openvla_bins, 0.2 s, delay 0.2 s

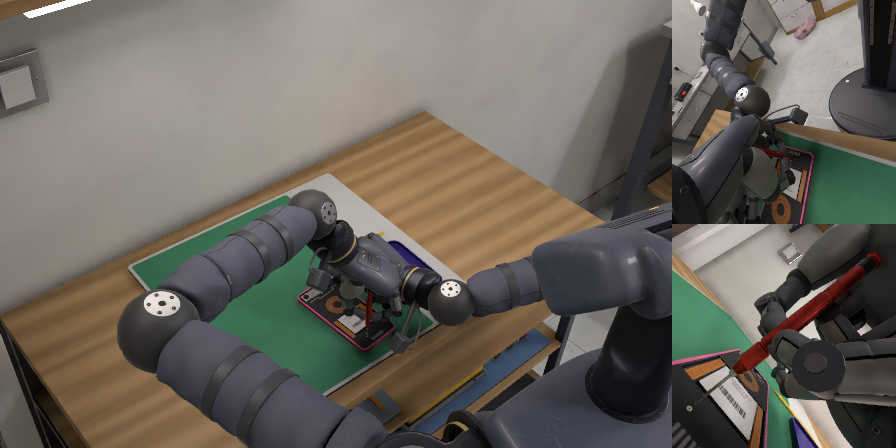R 3 76 1368, -52 8 85, -63 -71 -32, 0, tips 35 65 102, 20 42 63, 5 40 64, -10 38 59, -22 37 55. L 53 149 1260, -8 73 68, -100 -9 -1, 0, tips 18 -34 106, 20 -54 108, 7 -46 62, -10 -43 56, -22 -42 51. Base. Camera 1796, 2 -75 -66

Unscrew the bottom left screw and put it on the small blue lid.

128 128 128 128 128 128 0 128 128 128 128 128 128 128 128 128 128 128 128 128 128 128 128 129 129 128 128 128 0 128 128 128 128 128 128 128 128 128 128 128 128 128 128 128 128 128 128
